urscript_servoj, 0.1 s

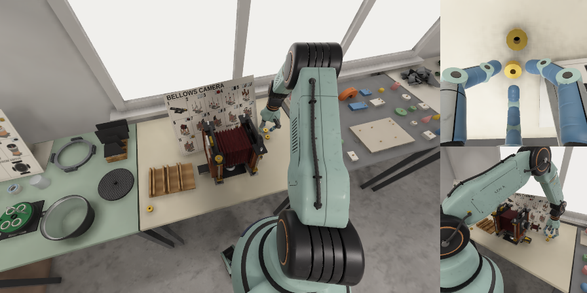R joints 33 56 81 4 38 -82, 477 -325 28, 0 0 -100, 71 71 0, 38, tips 0 -27 147, 23 13 147, -23 14 147. Torso joints 310. Base. Camera 33 177 771, 50 -26 -83, -46 -89 0
servoj([0.5796, 0.9831, 1.4224, 0.0759, 0.6612, -1.4231])
rq_move(187)
set_thumb([0.000, -0.027, 0.147])
set_index([0.023, 0.013, 0.147])
set_middle([-0.023, 0.014, 0.147])
set_torso([0.310])
set_base([0.000, 0.000, 0.0000])

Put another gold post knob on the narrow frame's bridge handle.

servoj([0.5792, 0.9934, 1.4181, 0.0765, 0.6551, -1.4235])
